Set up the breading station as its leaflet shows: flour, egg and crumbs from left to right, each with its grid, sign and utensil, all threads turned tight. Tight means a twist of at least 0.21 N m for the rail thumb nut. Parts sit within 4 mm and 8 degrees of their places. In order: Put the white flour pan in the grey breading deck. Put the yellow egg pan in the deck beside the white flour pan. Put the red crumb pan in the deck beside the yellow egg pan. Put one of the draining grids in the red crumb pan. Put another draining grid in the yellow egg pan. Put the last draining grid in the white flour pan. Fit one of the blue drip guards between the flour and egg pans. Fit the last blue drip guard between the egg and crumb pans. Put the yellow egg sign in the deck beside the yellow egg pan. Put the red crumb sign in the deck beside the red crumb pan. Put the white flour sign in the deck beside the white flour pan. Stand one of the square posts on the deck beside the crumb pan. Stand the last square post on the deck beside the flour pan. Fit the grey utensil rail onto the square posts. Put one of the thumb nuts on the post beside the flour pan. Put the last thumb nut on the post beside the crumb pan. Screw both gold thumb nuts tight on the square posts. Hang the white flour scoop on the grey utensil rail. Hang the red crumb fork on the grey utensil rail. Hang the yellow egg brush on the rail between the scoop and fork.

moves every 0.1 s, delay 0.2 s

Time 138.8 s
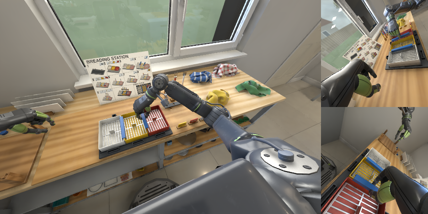C549 R479618341500600501406500467005t515533624i516560625m507545563r490542556l478542551e563595321 L382599314515597520445525420009t515470625i516436625m506457574r490460566l479461560e368547213

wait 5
R501500499
R502502499500500501500
R502504498
R502504499500500501500
R502505499
R501505499
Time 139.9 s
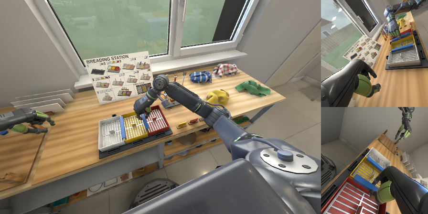C549 R479619340500600501406500467005t515533624i516560625m507545563r490542556l478542551e564596320 L382599314515597520445525420009t515470625i516436625m506457574r490460566l479461560e368547213

R501505499
R501504500
R501505500
R501505499
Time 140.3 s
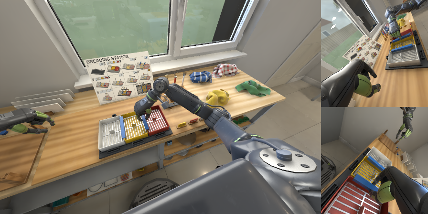C549 R479621340499600500406499467005t515533624i516560625m507545563r490542556l478542551e565597319 L382599314515597520445525420009t515470625i516436625m506457574r490460566l479461560e368547213

R501505499
hold
hold
hold
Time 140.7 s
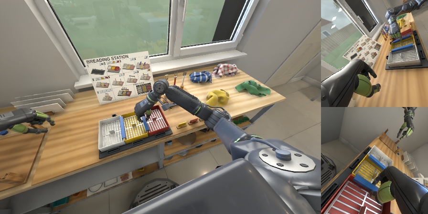C549 R479624340499600501406499467005t515533624i516560625m507545563r490542556l478542551e565598318 L382599314515597520445525420009t515470625i516436625m506457574r490460566l479461560e368547213

Rt502511497i502489497
Rt500503499i500497499
Rt500498500i500501500
Rt500496500i500503500
Rt500494500i500506500m500500501r500500501l500500501
Rt500488500i500513500m500498504r500500503l501498504
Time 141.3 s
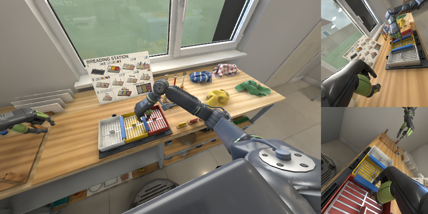C549 R479624341499600501406499467008t515531624i515562625m507545563r490542556l478542551e565598319 L382599314515597520445525420009t515470625i516436625m506457574r490460566l479461560e368547213

Rt500491500i500510500m500497505r500499503l500499503
R502499499m499498508r500498507l500499504
Rm499500506l500500503
Rm500501505r500500504l500500503
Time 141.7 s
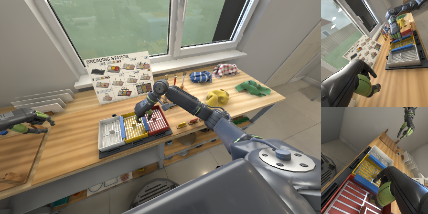C549 R479624340499600501406499467023t515520624i515574625m507543567r490541559l478541554e565598318 L382599314515597520445525420009t515470625i516436625m506457574r490460566l479461560e368547213

Rm500501503r500500502
Rr500500502l501500501
Rl501500501
hold
R502495500l500499501
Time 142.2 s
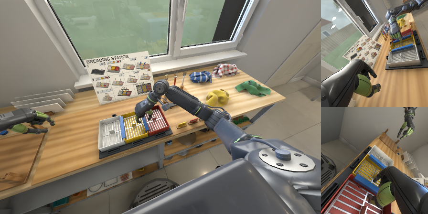C549 R479624340499600501406499467025t515519624i516574625m506543574r490540566l478541558e565598318 L382599314515597520445525420009t515470625i516436625m506457574r490460566l479461560e368547213

R505482500
R515472499
R535476498l501499501
R553485498
R562493498499501500500
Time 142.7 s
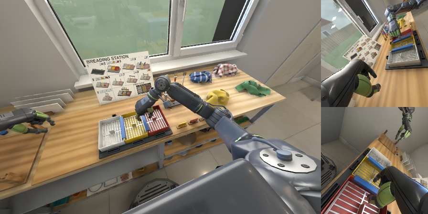C549 R482618340499600501406499467025t515519624i516574625m506543574r490540566l478540559e567596319 L382599314515597520445525420009t515470625i516436625m506457574r490460566l479461560e368547213

R564498497
R564501497499500499500
R562503498
R555507498
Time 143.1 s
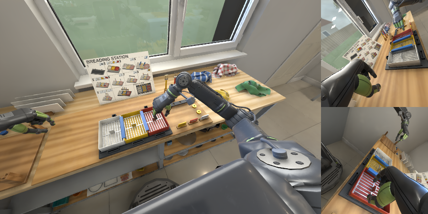C549 R506614339499600501405499468025t515519624i516574625m506543574r490540566l479539560e588592313 L382599314515597520445525420009t515470625i516436625m506457574r490460566l479461560e367547213

R546512498500500499500
R531517498
R517517499
R508511500
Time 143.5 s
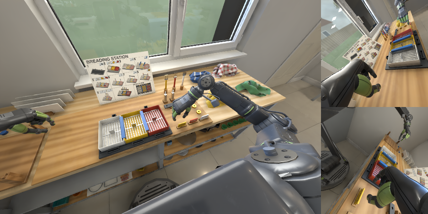C549 R530617338500600501405500467025t515519624i516574625m506543574r490540566l479539560e606585301 L381599314515597520445525420009t515470625i516436625m506457574r490460566l479461560e367547213

hold
hold
hold
hold
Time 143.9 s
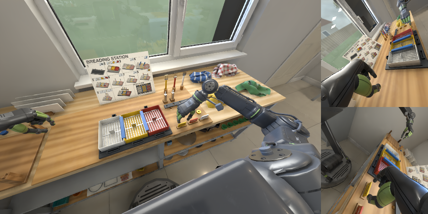C549 R534622338500600500405500467025t515519624i516574625m506543574r490540566l479539560e609584298 L381599314515597520445525420009t515470625i516436625m506457574r490460566l479461560e367547213

R500499498
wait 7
R500500499t500498500i500502500
R500504499t500488500i500512500
R500508498500499500500
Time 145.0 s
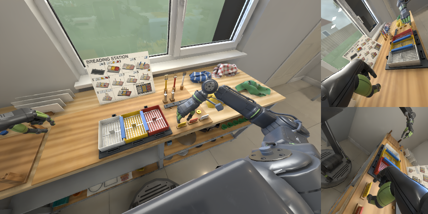C549 R534622337500600500406500467025t515519624i516574625m506543574r490540566l479539560e609584298 L381599314515597520445525420009t515470625i516436625m506457574r490460566l479461560e367547213

R500510498
R500510499
R500508499
R500506499
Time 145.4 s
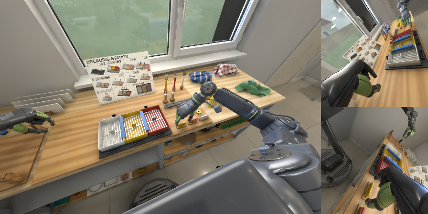C549 R534626337500600500406500466042t515508624i516586625m506543574r490540566l479539560e608585297 L381599314515597520445525420009t515470625i516436625m506457574r490460566l479461560e367547213

R501504499
R501502499
hold
hold
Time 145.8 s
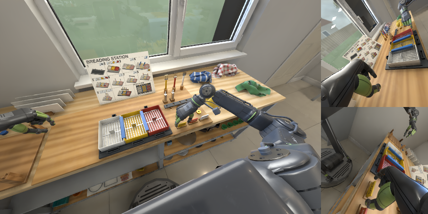C549 R534629337500600500406500466043t515507624i516586625m506543574r490540566l479539560e608587297 L381599314515597520445525420009t515470625i516436625m506457574r490460566l479461560e367547213

hold
Rt500506500i500495500
hold
Rt500506500i500495500
Rt500504500i500495500
Rt500503500i500495500
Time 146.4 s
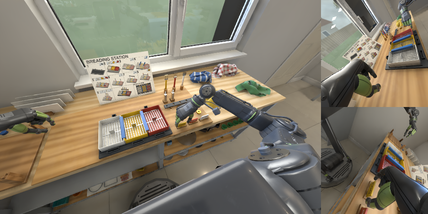C549 R534629337500600500406500466037t515512624i516582625m506543574r490540566l479539560e608587297 L381599314515597520445525420009t515470625i516436625m506457574r490460566l479461560e367547213

Rt500503500i500495500
Rt500499500i500499500
Rt500506499i500494499m500500499r500500499l500500499
Rt501513498i501487498m500500497r500500497l500500497
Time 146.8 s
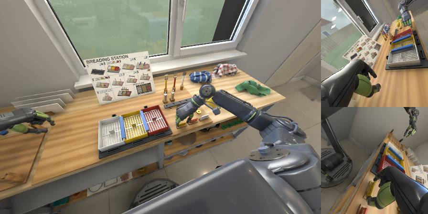C549 R534629337500600500406500466031t515515624i515578625m506543574r490540566l479539560e608587297 L381599314515597520445525420009t515470625i516436625m506457574r490460566l479461560e367547213

Rt501518497i501484497l501500497
R501494500t501516498m500500497r500500497l501501497
R501486500t501518498i502482497m500500497r500500497l501501497
R497474499t501515497i501486497m500500497
